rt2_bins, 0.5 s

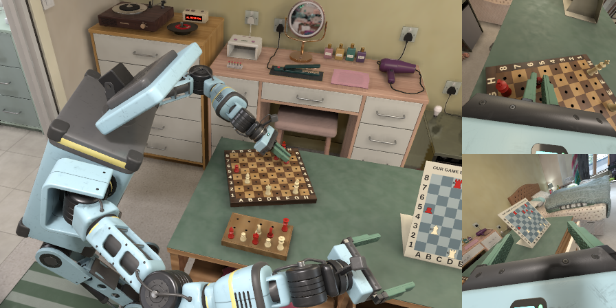R 787 -453 1168, 93 35 -8, 34 -93 -15, 110. L 651 153 982, 78 -28 -57, -34 -94 0, 11. Base. Camera 431 -981 1848, 1 80 -60, 100 0 2

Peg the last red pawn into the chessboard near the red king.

0 128 128 128 128 128 128 0 128 128 120 128 128 128 254 128 128 128
